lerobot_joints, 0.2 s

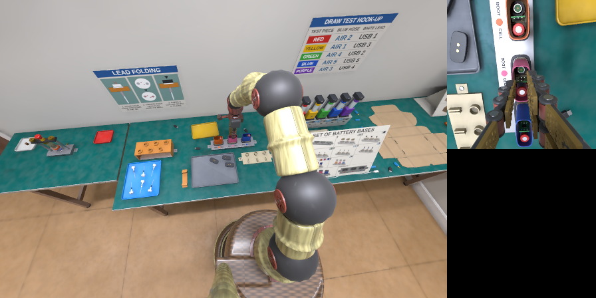R joints -13 29 30 81 0 40 96, 642 140 95, 0 0 -100, 99 12 0, 16. Torso joints 255. Base. Camera 47 194 930, 51 0 -86, 1 -100 0
{"j1.pos": -12.8, "j2.pos": 28.7, "j3.pos": 29.9, "j4.pos": 80.7, "j5.pos": -0.1, "j6.pos": 40.3, "j7.pos": 95.9, "grip.pos": 12, "t1.pos": 254.9, "forward.pos": 0.0, "left.pos": 0.0, "turn_left.pos": 0.0}

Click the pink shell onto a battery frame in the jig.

{"j1.pos": -12.8, "j2.pos": 29.0, "j3.pos": 30.0, "j4.pos": 80.6, "j5.pos": -0.1, "j6.pos": 40.1, "j7.pos": 95.9, "grip.pos": 12, "t1.pos": 254.8, "forward.pos": -0.1, "left.pos": 0.0, "turn_left.pos": 0.0}
